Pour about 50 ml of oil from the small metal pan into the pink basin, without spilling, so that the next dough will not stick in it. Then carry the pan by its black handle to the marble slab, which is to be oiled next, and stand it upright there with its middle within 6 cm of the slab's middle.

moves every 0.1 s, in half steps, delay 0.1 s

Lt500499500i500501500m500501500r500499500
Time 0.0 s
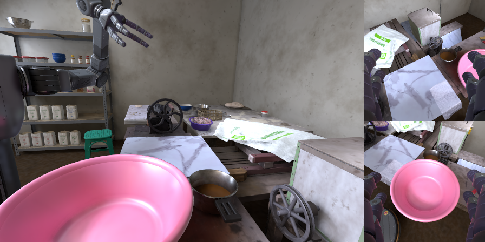C514 R423495319564558550564496423151t522413676i522587676m478587676r478413676e300526266 L456465455581555479467512406151t522588676i522412676m478412676r478588676e374507535

L516514480503504505500t500491500i500509500m500509500r500491500
L544536448507508512500t500488500i500512500m500512500r500488500
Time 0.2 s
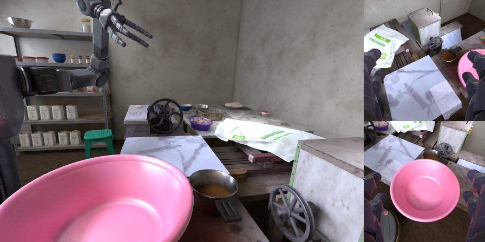C514 R423495319564558550564496423151t522413676i522587676m478587676r478413676e300526266 L457466454581555478467512406151t522587676i522413676m478413676r478587676e374507535

L564552426509512516500t500489500i500511500m500511500r500489500
L567556422509512513500t500492500i500511500m500511500r500489500
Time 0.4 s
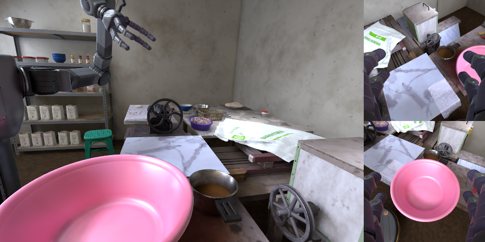C514 R423495319564558550564496423151t522413676i522587676m478587676r478413676e300526266 L463471447576560477462513408136t522577676i522423676m478423676r478577676e379505534

L563554424509512511500t500495500i500511500m500511500r500489500
L560554426508512510500t500495500i500511500m500511500r500489500
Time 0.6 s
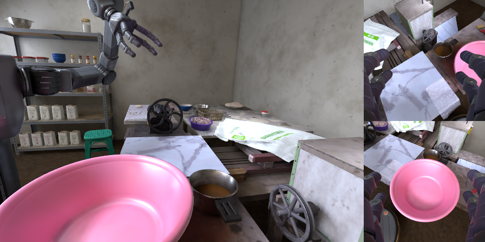C514 R424495319564558550564496423151t522413676i522587676m478587676r478413676e300526266 L470477439572565476457514411125t522573676i522428676m478428676r478571676e388502531

L560556426508512507500t500494500i500511500m500511500r500489500
L561556425508512507500t500493500i500511500m500511500r500489500
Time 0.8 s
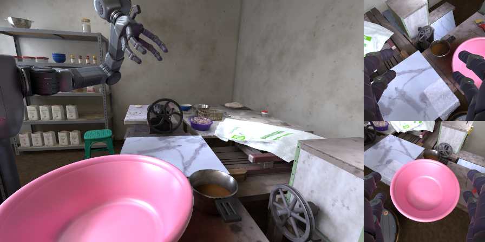C514 R423495319564558550564496423151t522413676i522587676m478587676r478413676e300526266 L477484431568569475453515413115t522570676i522435676m478435676r478565676e397502526

L561558425508512507500t500492500i500511500m500511500r500489500
L561560425508512507500t500492500i500512500m500512500r500489500
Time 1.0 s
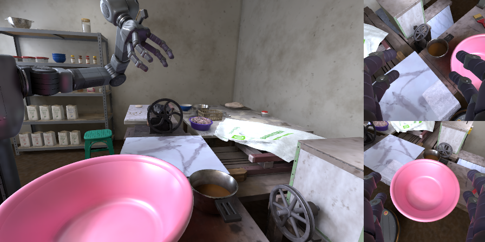C514 R424495319564558550564496423151t522413676i522587676m478587676r478413676e300526266 L484490422565572474448516416104t522565676i522442676m478442676r478558676e407504521

L560558426508512507500t500491500i500510500m500510500r500490500
L561558428507514505500t500491500i500505500m500505500r500495500e555522442
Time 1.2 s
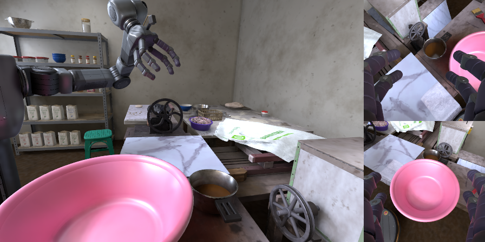C514 R424495319564558550564496423151t522413676i522587676m478587676r478413676e300526266 L490497414561575474444517419092t522560676i522449676m478449676r478551676e415507514

L559562429507514505500t500491500i500503500m500503500r500496500e550518445
L557562430507514505500t500491500e546518443
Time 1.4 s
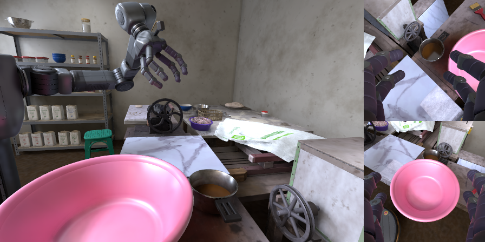C514 R424495319564558550564496423151t522413676i522587676m478587676r478413676e300526266 L497504406557577473439518423082t522554676i522452676m478452676r478548676e422510507

L560562430507514505500t500498500i500509499m500509499r500491499
L560564430507516505500t500488498i500523496m500523496r500477496
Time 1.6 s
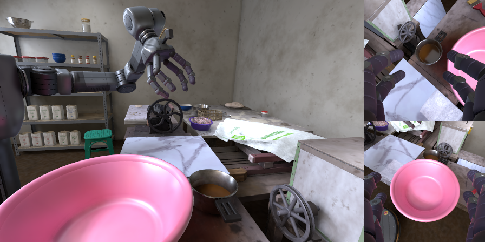C514 R423495319564558550564496423151t522413676i522587676m478587676r478413676e300526266 L503511398553580472434519427076t522548676i522453676m478453676r478547676e428512501

L558568431507516505500t500495499i500506499m500506499r500495499
L557568434507516505500t500499500i500492501m500492501r500508501
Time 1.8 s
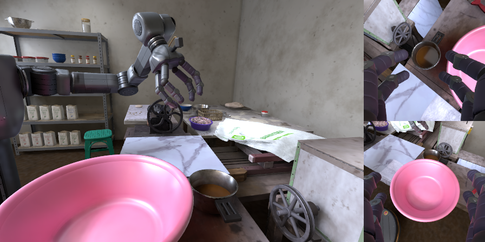C514 R424495319564558550564496423151t522413676i522587676m478587676r478413676e300526266 L510519390549582472429519432058t522544675i522466674m478466674r478534674e433514493

L556568435507518505500i500486502m500486502
L556570435507518505500
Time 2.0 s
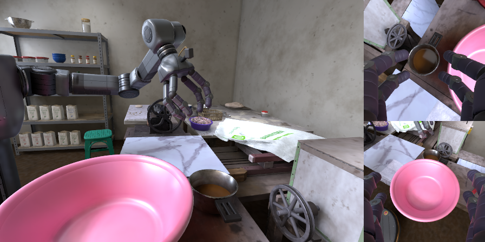C514 R424495319564558550564496423151t522413676i522587676m478587676r478413676e300526266 L516527382545585471424519437066t522544676i522459675m478459675r478541675e436517485

L554572436506520503500
L553576439506520503500t500501500
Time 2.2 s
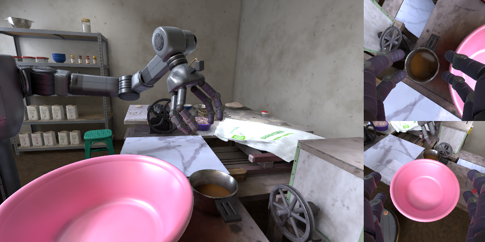C514 R424495319564558550564496423151t522413676i522587676m478587676r478413676e300526266 L522535375540587471420519444072t522546676i522454676m478454676r478546676e440519477

L553578443507520505500
L550580445507522505500
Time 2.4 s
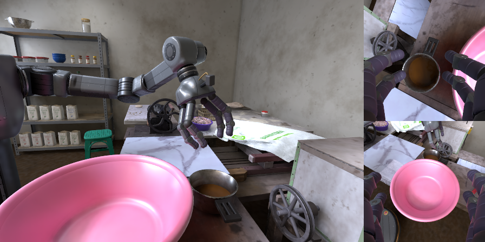C514 R424495319564558550564496423151t522413676i522587676m478587676r478413676e300526266 L528544368536589471415518451073t522546676i522454676m478454676r478546676e442521469

L546584447507526505500
L543588454506526506500
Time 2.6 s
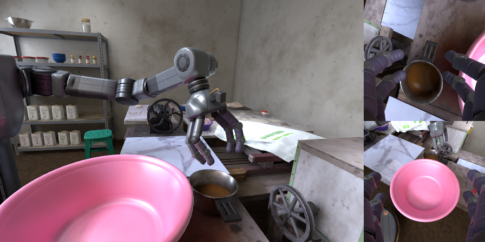C514 R424495319564558550564496423151t522413676i522587676m478587676r478413676e300526266 L533554362530591470410517459073t522546676i522454676m478454676r478546676e443522459

L538584461505526504500
L530578472504524503500
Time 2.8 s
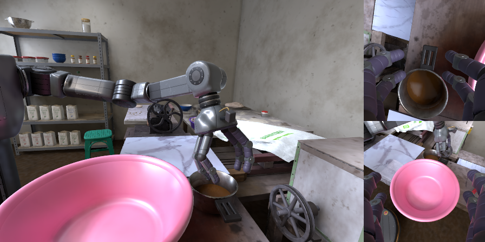C514 R424495319564558550564496423151t522413676i522587676m478587676r478413676e300526266 L537564357524592470406515469073t522546676i522454676m478454676r478546676e444523449

L518554483503516501500
L509520495
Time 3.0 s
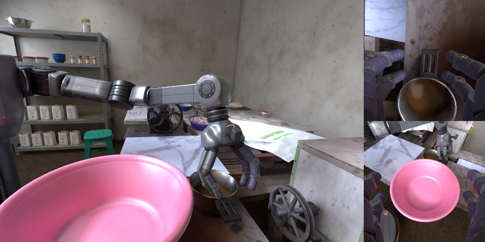C514 R424495319564558550564496423151t522413676i522587676m478587676r478413676e300526266 L539573354520593470403513478073t522546676i522454676m478454676r478546676e443523441

L504498503499502498500
hold
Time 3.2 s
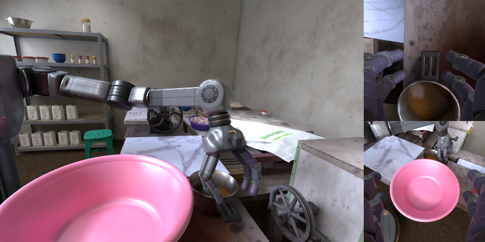C514 R424495319564558550564496423151t522413676i522587676m478587676r478413676e300526266 L540574353520593469403514480073t522546676i522454676m478454676r478546676e443523438

hold
hold
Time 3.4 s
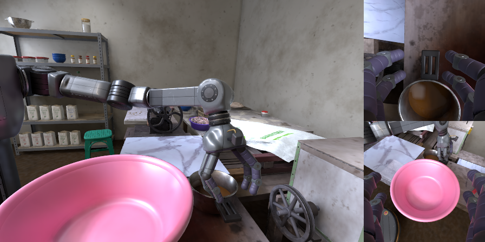C514 R423495319564558550564496423151t522413676i522587676m478587676r478413676e300526266 L540574354520593469403514480073t522546676i522454676m478454676r478546676e443523438

hold
hold
L501496502
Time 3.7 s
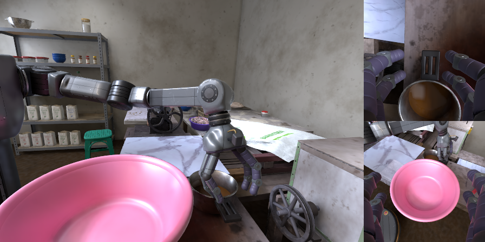C514 R424495319564558550564496423151t522413676i522587676m478587676r478413676e300526266 L540574354520593469403514480073t522546676i522454676m478454676r478546676e443523438

hold
hold
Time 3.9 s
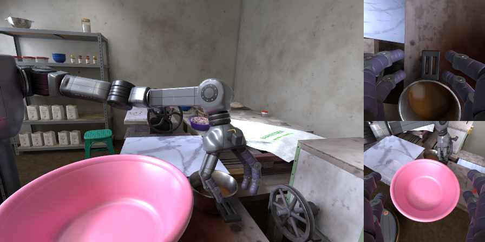C514 R423495319564558550564496423151t522413676i522587676m478587676r478413676e300526266 L540574354520593469403514480073t522546676i522454676m478454676r478546676e443523438

L500504500501500502500t500499500i500501500m500501500r500499500
L495518503508500507500t500497500i500505500m500505500r500495500
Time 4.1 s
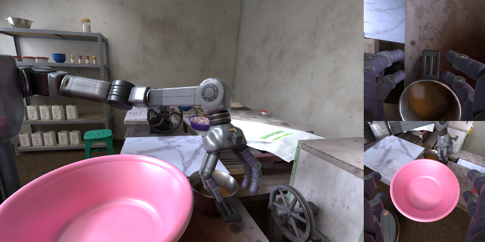C514 R424495319564558550564496423151t522413676i522587676m478587676r478413676e300526266 L540573354520593469403514480073t522546676i522454676m478454676r478546676e443523438

L491534505513500511500t500485498i500521497m500521497r500479497
L492538502514500513500t500496499i500506499m500506499r500494499
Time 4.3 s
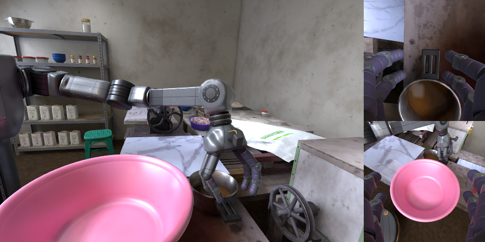C514 R423495319564558550564496423151t522413676i522587676m478587676r478413676e300526266 L540575354517594471403512480071t522545676i522455676m478455676r478545676e443522436

L497534504513500511500t500484497i500521495m500521495r500479495
L495532503509500509500t500505501i500491501m500491501r500509501
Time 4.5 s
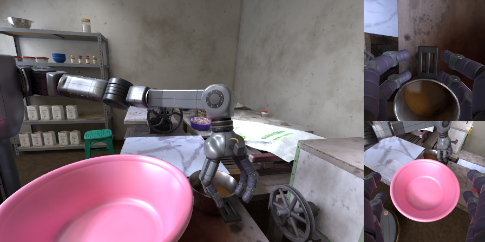C514 R424495319564558550564496423151t522413676i522587676m478587676r478413676e300526266 L539580355512596476402508481050t522536675i522467674m478467674r478533675e442520429

L493530504505500504500i500491502m500491502r500509502
L497528504
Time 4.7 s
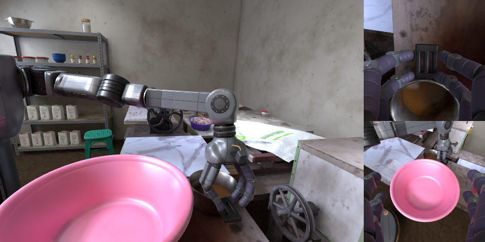C514 R424495319564558550564496423151t522413676i522587676m478587676r478413676e300526266 L538584355509598480402505481041t522532674i522472673m478472673r478527673e440517421

L501524502r500507501
L502510499i500498500r500502500
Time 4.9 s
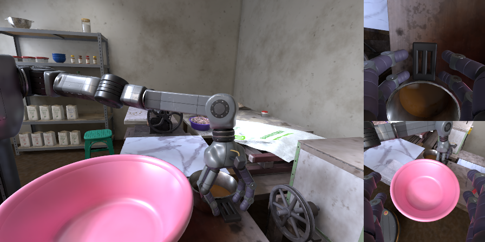C514 R423495319564558550564496423151t522413676i522587676m478587676r478413676e300526266 L538587356508598480402505481061t522541676i522460676m478460676r478540676e440518421

Lm500499500
hold
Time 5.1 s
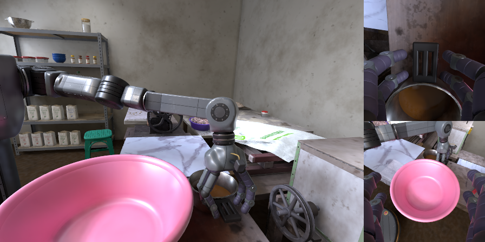C514 R424495319564558550564496423151t522413676i522587676m478587676r478413676e300526266 L538588356508598480402505481063t522541676i522459676m478459676r478542676e440518420

hold
hold
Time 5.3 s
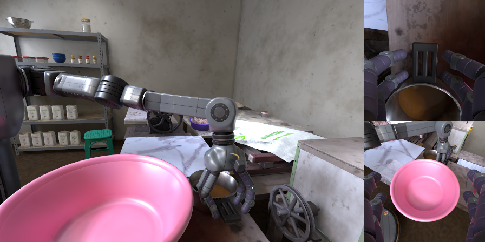C514 R423495319564558550564496423151t522413676i522587676m478587676r478413676e300526266 L538588356509598480402505481063t522541676i522458676m478459676r478542676e440518420

hold
hold
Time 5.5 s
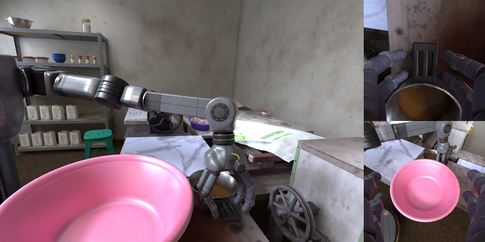C514 R424495319564558550564496423151t522413676i522587676m478587676r478413676e300526266 L538588356509598480402505481064t522541676i522458676m478459676r478542676e440518420

L497500499
hold
